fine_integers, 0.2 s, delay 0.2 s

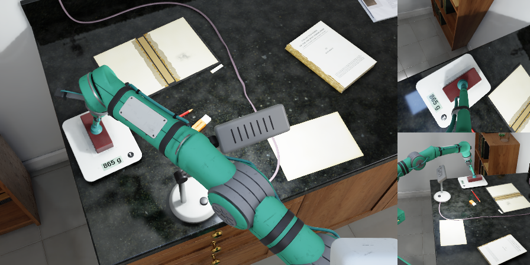R 325 835 56, 11 35 -93, 86 44 27, 0. Camera -166 284 1157, 46 22 -86, 40 -92 -2
32518,83505,5564,-15247,-25899,-5579,0

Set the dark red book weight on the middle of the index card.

32564,83666,5157,-15227,-25887,-5759,4000
